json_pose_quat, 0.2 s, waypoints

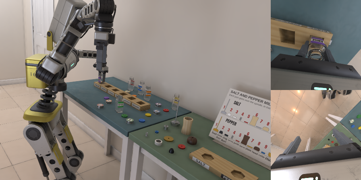R 331 -441 441, 0 0 -100, 0 100 0, 110. L 216 594 64, 1 0 -100, -65 76 -1, 46. Base. Camera 441 -1345 644, 3 95 -32, 100 0 10
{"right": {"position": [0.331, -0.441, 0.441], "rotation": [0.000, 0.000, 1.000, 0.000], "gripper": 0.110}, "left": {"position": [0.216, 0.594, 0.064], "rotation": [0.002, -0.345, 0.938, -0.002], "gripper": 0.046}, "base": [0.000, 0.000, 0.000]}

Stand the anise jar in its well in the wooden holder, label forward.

{"left": {"position": [0.214, 0.595, 0.064], "rotation": [-0.002, -0.345, 0.938, -0.003], "gripper": 0.064}}
